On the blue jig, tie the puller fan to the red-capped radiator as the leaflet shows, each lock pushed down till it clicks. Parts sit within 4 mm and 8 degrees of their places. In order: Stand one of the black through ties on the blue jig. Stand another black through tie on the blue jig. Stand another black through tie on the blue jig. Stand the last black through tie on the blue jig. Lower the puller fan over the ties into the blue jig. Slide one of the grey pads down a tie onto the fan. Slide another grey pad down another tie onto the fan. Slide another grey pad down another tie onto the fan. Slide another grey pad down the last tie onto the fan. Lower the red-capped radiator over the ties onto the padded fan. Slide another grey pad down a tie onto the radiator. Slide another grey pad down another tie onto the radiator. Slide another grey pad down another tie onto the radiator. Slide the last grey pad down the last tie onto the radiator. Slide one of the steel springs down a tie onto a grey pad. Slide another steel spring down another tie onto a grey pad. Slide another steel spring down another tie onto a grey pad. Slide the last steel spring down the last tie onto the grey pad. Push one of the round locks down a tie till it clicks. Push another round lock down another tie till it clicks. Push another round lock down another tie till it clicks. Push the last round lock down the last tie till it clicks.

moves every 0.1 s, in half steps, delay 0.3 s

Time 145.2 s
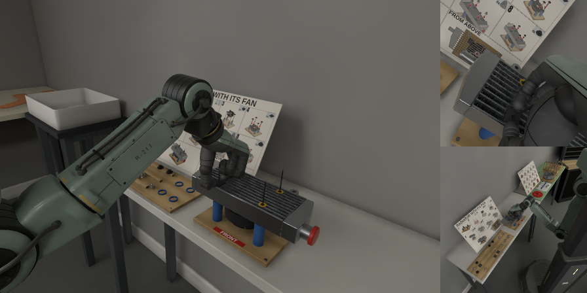C522 R506586397498600498568503573011t522534629i524575630m508553578r487550569e434564319

R500488502
R500466502
R498442502i500501500m500500502r500499502
R493422505
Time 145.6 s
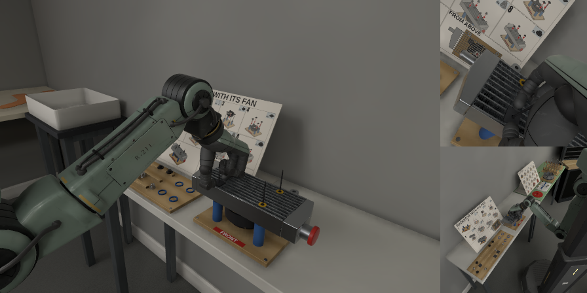C522 R506586397498600498568503573014t522533629i523578630m508553578r487550569e434564319

R473444519t500501500m500499506r500499505
R444492540i500499500m500500507r500499507
R424528554m500500507r500499507
R419538557m500500505r500500505
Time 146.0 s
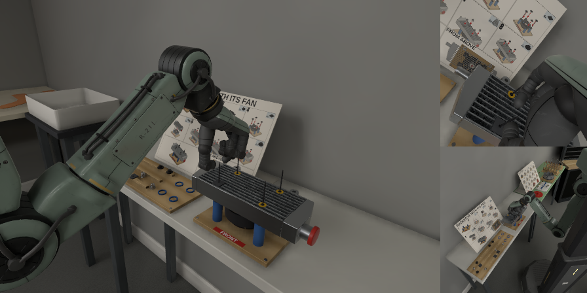C522 R505573399498600499568502573015t522533629i523580630m508553580r487549571e438564323

R421538557502498500500r500500503
R423536557m500500502
R420538555502498500500
R421538557
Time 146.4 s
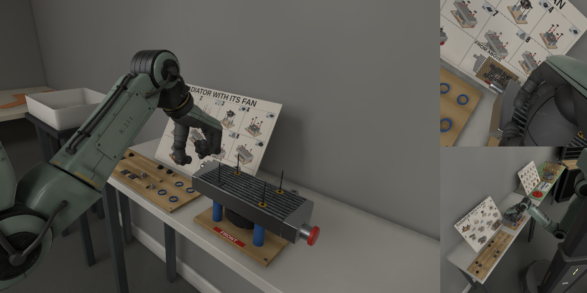C522 R488578410498600498568503573013t522534629i523579630m508552588r487549578e435564322

R421538557502498500500
R421538557
R420538555502496502500
R421536557
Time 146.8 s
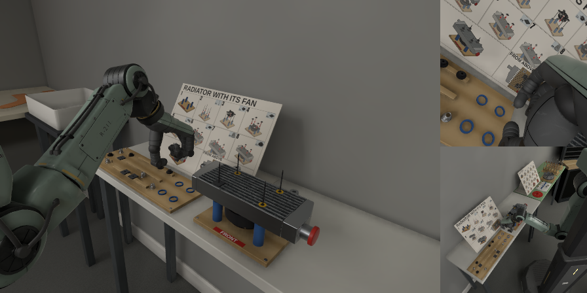C522 R471587423500600498567501574013t522534629i523579630m508552589r487548579e433564322

R421536557
R423536557502498500500
R424536554
R426534554
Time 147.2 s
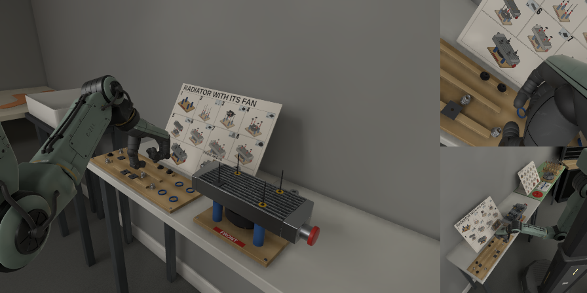C522 R453595435500600499566501575013t522534629i523579630m508552589r487548579e432564327

R437528546
R455520532
R473512519
R489504508
